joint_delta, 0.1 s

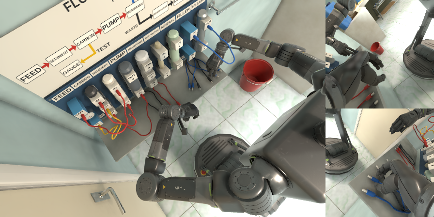R joints 47 35 -47 69 -90 87 94, 468 -208 28, 0 0 -100, -27 96 0, 20, tips 15 29 124, 24 64 125, 6 64 125, -10 40 66, -21 39 59. L joints 50 46 -69 107 -89 65 126, 348 107 62, 0 0 -100, 23 97 0, 21, tips 15 -29 124, 24 -65 125, 6 -65 125, -10 -40 66, -21 -39 59. Torso joints 377. Base. Camera 151 338 972, 35 -16 -92, -64 -76 -11

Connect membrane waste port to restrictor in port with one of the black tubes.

R494495497487497491488499t500499500m500500500r500500500l500500500 L500500500500500500500501t500500500i500500500m500500500r500500500l500500500 B500500500
